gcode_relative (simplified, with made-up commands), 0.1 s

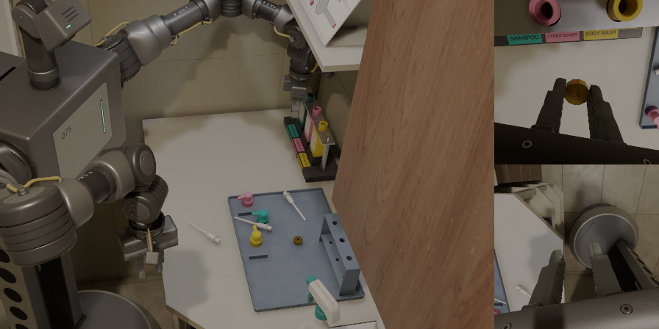R 400 -203 276, 0 0 -100, -68 -73 0, 28. L 482 562 187, 0 -1 -100, 27 -96 1, 25. Base. Camera 827 -927 1327, -23 71 -67, 93 36 6

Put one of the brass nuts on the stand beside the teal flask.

T2 G91 G1 X-3.5 Y25.3 Z6.0 A0.3 B-0.1 C11.1 S1.4
